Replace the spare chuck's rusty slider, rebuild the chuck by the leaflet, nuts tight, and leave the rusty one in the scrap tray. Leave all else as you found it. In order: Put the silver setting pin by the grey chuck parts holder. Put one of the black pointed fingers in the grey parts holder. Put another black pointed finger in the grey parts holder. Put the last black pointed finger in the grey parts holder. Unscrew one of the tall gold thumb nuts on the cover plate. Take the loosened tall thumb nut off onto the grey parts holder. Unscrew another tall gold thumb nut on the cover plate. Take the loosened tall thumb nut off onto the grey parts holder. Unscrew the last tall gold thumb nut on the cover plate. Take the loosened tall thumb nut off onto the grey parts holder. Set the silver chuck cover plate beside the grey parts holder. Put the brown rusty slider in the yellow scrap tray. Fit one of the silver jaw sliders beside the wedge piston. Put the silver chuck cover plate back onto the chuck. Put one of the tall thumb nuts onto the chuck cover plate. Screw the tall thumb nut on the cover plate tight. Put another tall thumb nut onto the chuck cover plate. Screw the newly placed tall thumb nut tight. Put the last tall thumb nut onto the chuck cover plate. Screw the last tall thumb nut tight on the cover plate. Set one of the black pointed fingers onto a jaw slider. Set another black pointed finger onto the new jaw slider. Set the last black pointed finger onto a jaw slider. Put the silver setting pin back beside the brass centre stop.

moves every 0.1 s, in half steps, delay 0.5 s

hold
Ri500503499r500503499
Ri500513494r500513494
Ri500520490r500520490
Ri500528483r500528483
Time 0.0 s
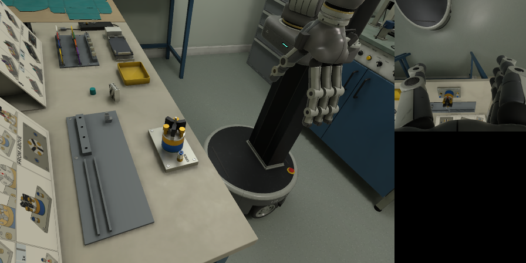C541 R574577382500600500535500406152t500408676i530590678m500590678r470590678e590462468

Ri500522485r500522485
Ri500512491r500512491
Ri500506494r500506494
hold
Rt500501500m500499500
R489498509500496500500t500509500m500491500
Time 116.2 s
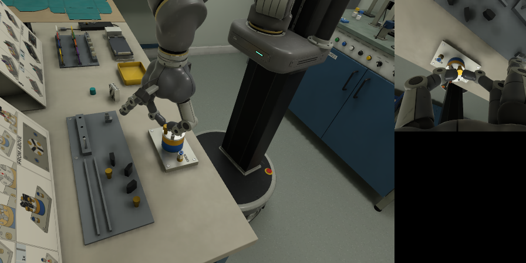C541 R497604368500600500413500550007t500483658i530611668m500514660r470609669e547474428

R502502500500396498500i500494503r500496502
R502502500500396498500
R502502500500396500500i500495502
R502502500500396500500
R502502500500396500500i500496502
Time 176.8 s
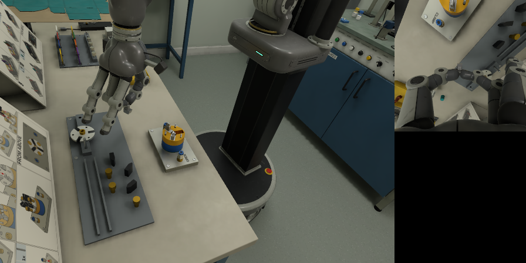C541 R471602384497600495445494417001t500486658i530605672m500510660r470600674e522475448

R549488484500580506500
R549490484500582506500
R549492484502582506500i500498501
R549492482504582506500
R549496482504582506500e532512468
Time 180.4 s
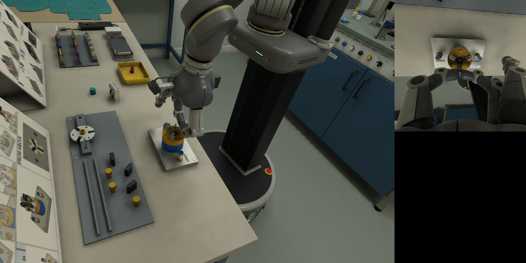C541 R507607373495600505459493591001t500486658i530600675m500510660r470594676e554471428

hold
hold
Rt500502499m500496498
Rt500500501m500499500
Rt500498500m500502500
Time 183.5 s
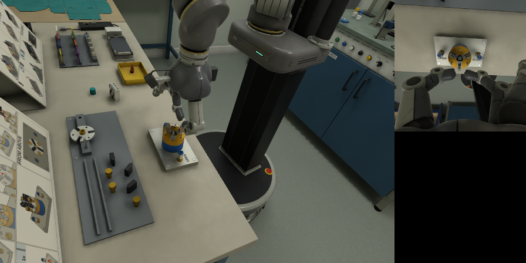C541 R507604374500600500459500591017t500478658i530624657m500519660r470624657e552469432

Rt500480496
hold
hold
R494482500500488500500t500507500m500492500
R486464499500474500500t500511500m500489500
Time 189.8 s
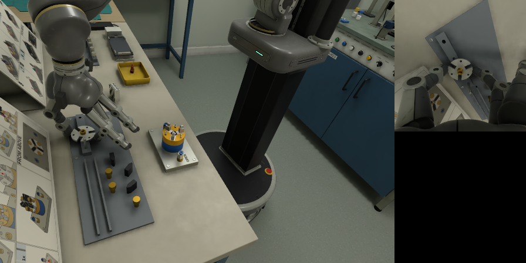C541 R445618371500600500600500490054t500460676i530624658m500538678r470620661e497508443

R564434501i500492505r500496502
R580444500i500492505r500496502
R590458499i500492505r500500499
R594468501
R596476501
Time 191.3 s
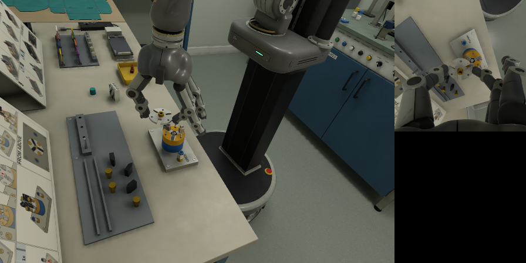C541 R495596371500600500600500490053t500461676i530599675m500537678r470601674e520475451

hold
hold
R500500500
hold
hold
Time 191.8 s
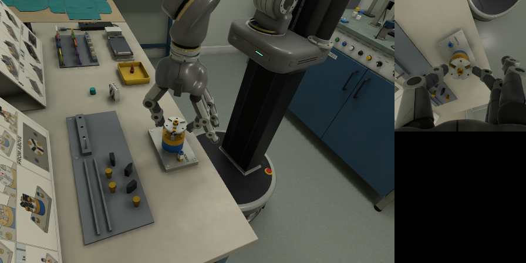C541 R502601371500600500600500490053t500461676i530599675m500537678r470601674e521475449

R500506500
R498514500502500502500
R498514500
R500510498
R500504500
Re494502504
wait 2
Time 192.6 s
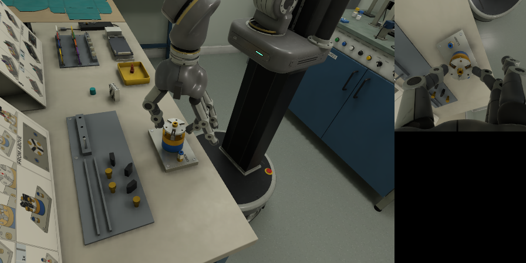C541 R502603371500600501600500490053t500461676i530599675m500537678r470601674e521476448

hold
hold
R500502500
R500504500
R500506500
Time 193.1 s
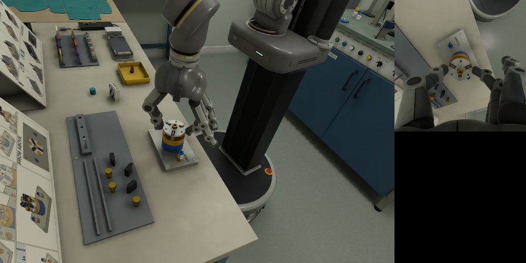C541 R502604371499600501600501490053t500461676i530599675m500537678r470601674e520477448

R500506502
hold
hold
R500500500
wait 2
R500500500
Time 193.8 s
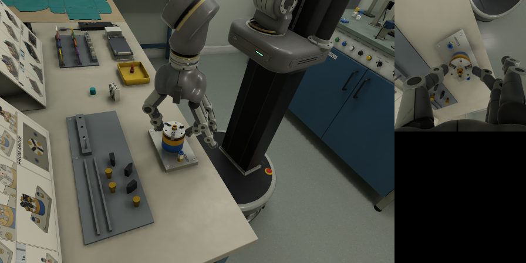C541 R502606371499600501600501490053t500461676i530599675m500537678r470601674e520477447

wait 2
R500506500500502500500
R500510500
R500510500498498500500
R500506500498496500500
R500504500500502500500
R500504500500508500500
R500504500500504500500
R500502500500498500500
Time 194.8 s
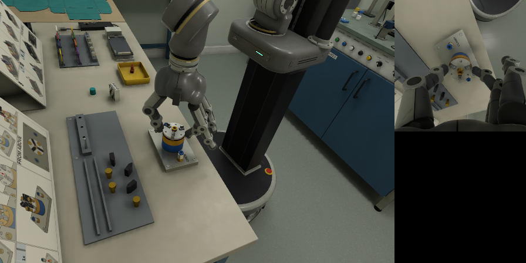C541 R502607371500600501599501490053t500461676i530599675m500537678r470601674e519478447

R500502500500496500500
hold
hold
hold
hold
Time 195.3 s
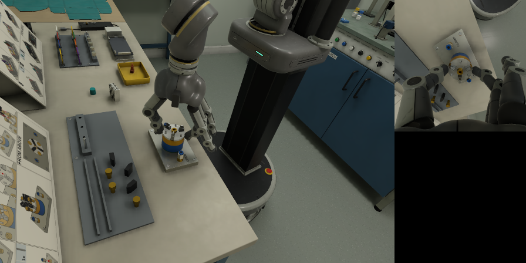C541 R502608371500600500599500488053t500461676i530599675m500537678r470601674e519478446

Rt500503499m500495499r500504498
Rt500501500m500499500r500501500
Rt500498500m500501500
Rt500497500m500503500
Rt500496500m500504500
Rt500493500i500507496m500506500r500508495
Rt500495500i500514491r500516489
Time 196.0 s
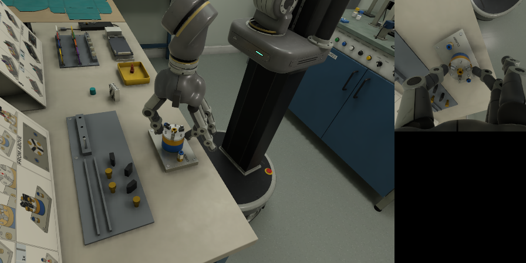C541 R502608371500600500599500490053t500460676i530599675m500537678r470603674e519478447

Ri500519487m500503500r500513491
Ri500517488r500515489
Ri500512491r500510492
Ri500507494
Rr500506494
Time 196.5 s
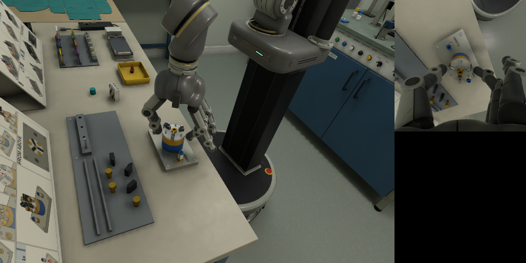C541 R502609371500600500599500490064t500455676i530602673m500543678r470603674e519479446

R500490500i500502498r500507494
R500476500i500504496
R500468500
R500470500
R500480500
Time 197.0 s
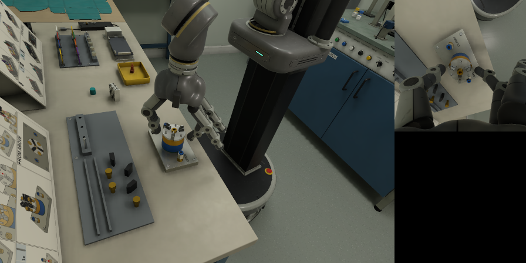C541 R502608371500600500599500490067t500454676i530622659m500544678r470618662e519478446

R500490500
hold
hold
hold
Rt500497501m500503501
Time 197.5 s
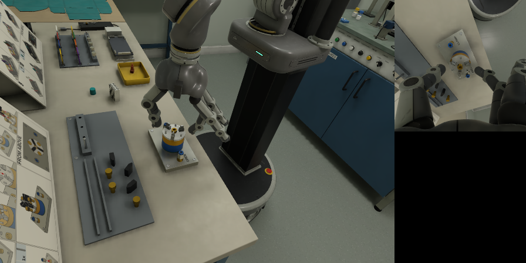C541 R502602371499600500599501490067t500454676i530622660m500544678r470625657e521476449

Rt500486504m500514503
Rt500470504m500530503
Rt500461500m500538500
Ri500503497m500532497
hold
Rt500488496m500508498
Rt500493497
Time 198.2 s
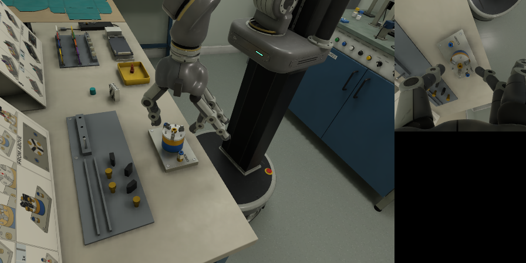C541 R502601371500600500599500490075t500450677i530622660m500548679r470625657e521475449

Rt500496498i500503497
R496500496500502498500t500507499i500504496m500491500
R489500485500506498500t500512500i500504496m500488500
R482500477500508500500t500512500m500489500
R480502473500508502500t500510499m500490499
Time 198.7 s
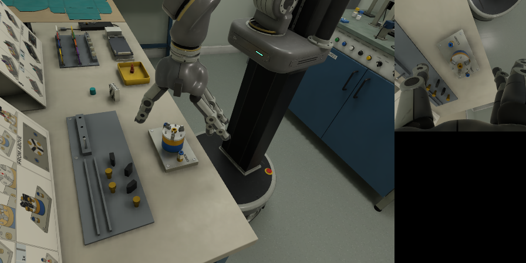C541 R502601371500600500599500490152t500412678i530621660m500589678r470625657e521475449

R480506473500508500500t500508500m500489500
R478508472500508500500t500506500m500489500
R476508472498508500500t500506500m500489500
R480508471498508500500t500506500m500489500
R480510473500510502500t500507500m500489500
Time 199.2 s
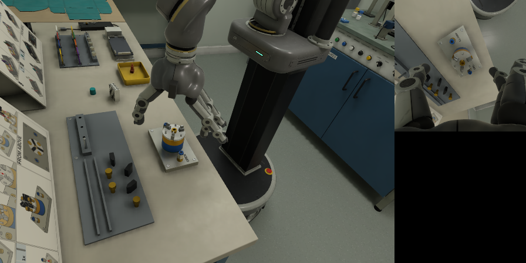C541 R500601368500600500599500486137t500419676i530620661m500579679r470625657e520477447

R478510472500510502500t500508500m500489500
R480508471500508500500t500509500m500489500
R478508474498508500500t500509499m500488497
R478510474498508500500t500509500m500488492
R478510472500508500500t500509499m500488486
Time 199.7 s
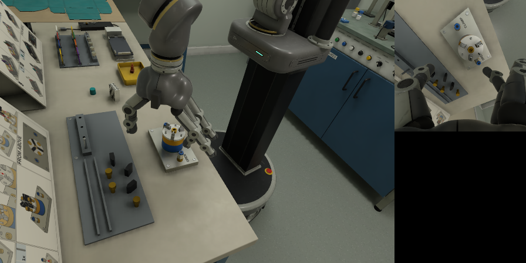C541 R494603360501600500598499478111t500429676i530620661m500563678r470625657e517483441

R478510472500508502500t500509500m500488485
R480510473500510502500t500509500m500489490
R480510473498510500500t500511493m500490495
R478510474498508500500t500512489m500491499
R478510472500508500500t500512485m500488499
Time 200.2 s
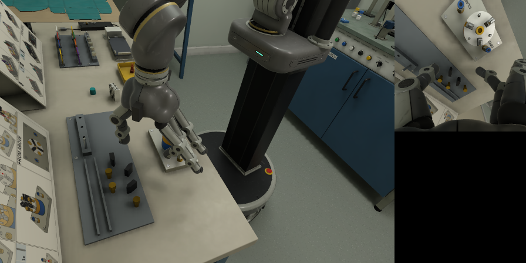C541 R488606352501600500595500470081t500440676i530620661m500544675r470625657e514490435

R480510471500508502500t500513487m500495500
R480512473500508502500t500510492m500495500
R480510473498508500500t500507496m500497500
R478510474498508500500t500505499
R480512473500508500500t500505501
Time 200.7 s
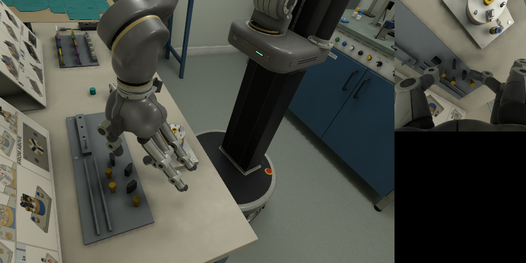C541 R482609344501600500592500461049t500455671i530620661m500527660r470625657e513498428

R482512473500508500500t500508501m500499500
R482512477500508502500t500506500
R489508487t500505500
R496502494t500505500
R498500498498500500500t500501499i500504496m500497499r500499501
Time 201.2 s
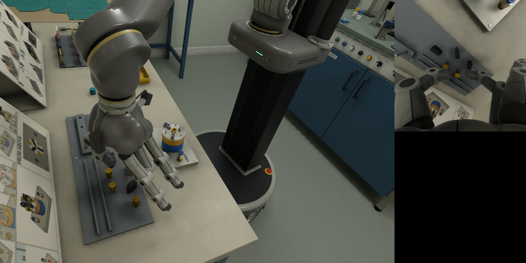C541 R476612337500600500589500454026t500470657i530620661m500519660r470625657e512508422

R500500500t500502500i500505496m500499500r500500499
Rt500501499m500498499r500499501
Rt500502500m500501500r500501499
Ri500504496
Rt500501500
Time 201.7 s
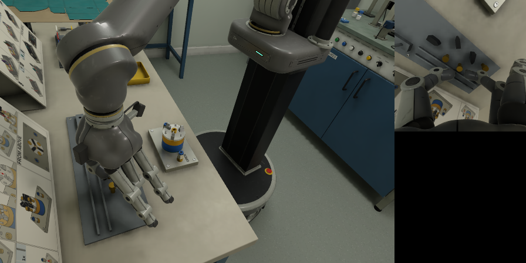C541 R472614332500600501586500450018t500477658i530620661m500518660r470625657e513516417

hold
R500506502i500504496
R500518502
R498522502
R500514500
R500504500
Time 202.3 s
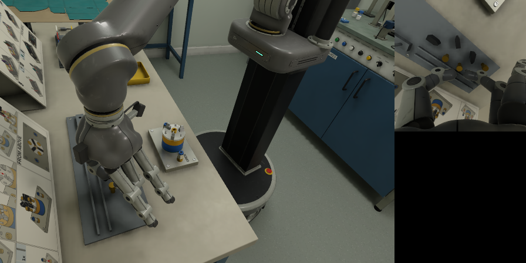C541 R472614332500600500586500450014t500480658i530622659m500517660r470625657e513516417

R500500500
hold
hold
R500500500
hold
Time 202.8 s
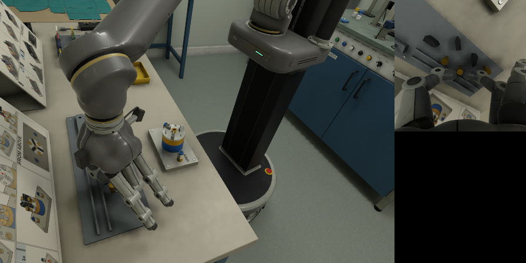C541 R472618332500600500586500450015t500480658i530622660m500518660r470625657e512517417

hold
Rt500505500i500503497m500496500
hold
Rt500505500m500495500
Rt500504500m500495500
Rt500500499i500503497m500499499
Rt500501498i500501499m500496497r500496503
R502488504500498500500i500499501m500496497r500493506
R505464508500494500500t500503498i500497502m500495498r500493506
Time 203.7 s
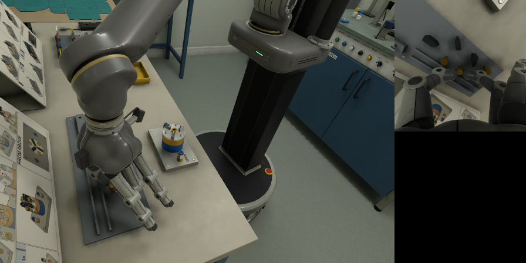C541 R472618332500600500586500450009t500482658i530621660m500515660r470625657e512517416

R516444523500478500500t500504498i500496503m500495498r500492506
R532436548500456500500i500495504m500494497r500492506
R545440569500436500500t500505498i500492506m500493497r500492506
R552450582502426500500i500492506r500492505e498412580
R556462586502422500500i500495504r500492505
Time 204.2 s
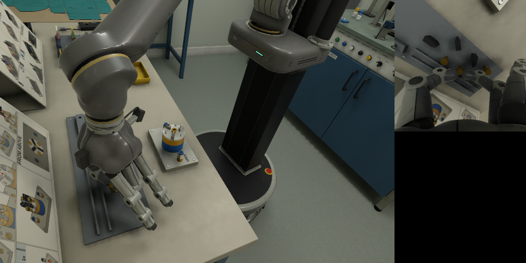C541 R472617332500600500587500450007t500483658i530619662m500514659r470621659e512516417

R558470586502418498500t500505497i500497502m500492496r500492505
R556476582502422498500r500492505
R550484575502430498500r500492504
R538494555502446498500
R520506531502470498500
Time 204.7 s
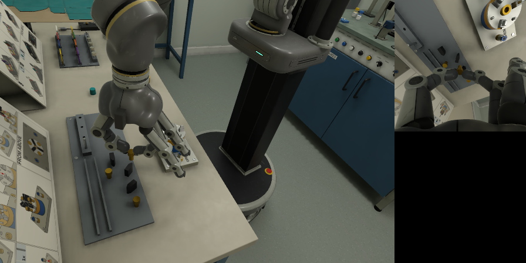C541 R482602346499600500600501494007t500483658i530611668m500514660r470610668e513494432

R509518511502488498500r500497501
R502524504
R500520502
R500510500
hold
